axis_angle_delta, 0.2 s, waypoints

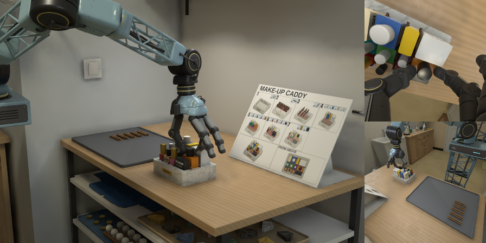R 610 -386 108, 3 -8 -100, 42 -90 9, 31, tips 0 -29 175, 30 99 174, 0 26 178, -30 100 174. Camera -156 -1680 544, 48 85 -22, 87 -50 -1

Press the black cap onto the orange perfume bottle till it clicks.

position: 0.0 0.0 0.0; gripper: 3.2; thumb: 0.0 -0.1 0.0; index: 0.0 0.8 -0.4; middle: 0.0 0.2 0.0; ring: 0.0 0.9 -0.6
